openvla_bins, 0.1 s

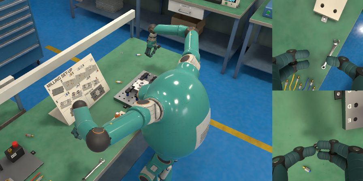R 116 -273 2126, -3 74 67, -67 48 -56, 2, tips 0 -12 129, 12 7 131, -12 6 131. L -270 257 1449, -1 75 66, 95 20 -22, 30, tips 0 24 130, 12 -23 131, -12 -23 131. Base. Camera 1311, 1 -75 -66

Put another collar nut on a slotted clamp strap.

125 134 121 128 109 112 0 128 128 128 128 128 128 128 128 128 128 128 128 128 128 128 61 128 128 128 128 128 128 128 128 128 128 128 128
